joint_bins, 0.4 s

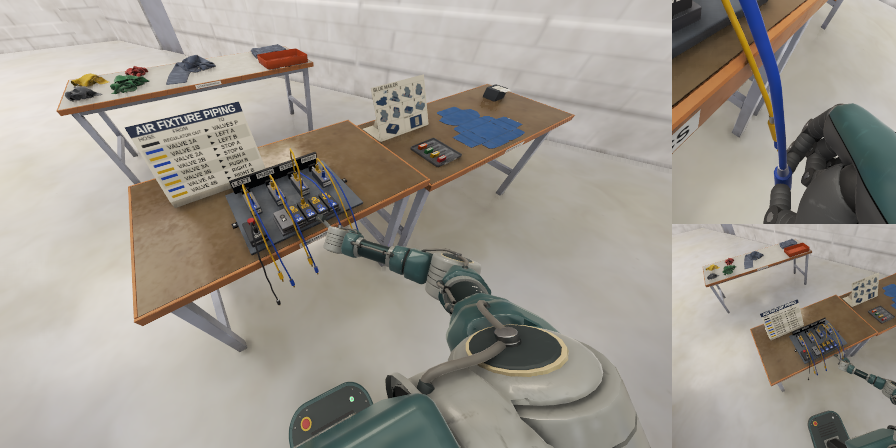R joints 33 35 -59 77 10 -79 122, 565 -267 818, 19 8 -98, 29 -96 -3, 2, tips 18 34 107, 18 58 109, 6 43 68, -10 40 61, -20 36 57. Torso joints 846. Base. Head -23 50. Camera 124 -34 1562, 59 -24 -77, -39 -92 0

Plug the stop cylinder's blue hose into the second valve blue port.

133 146 137 180 128 104 137 0 128 128 128 128 128 128 128 128 128 128 128 128 128 128 128 128 128 128 128 128 128
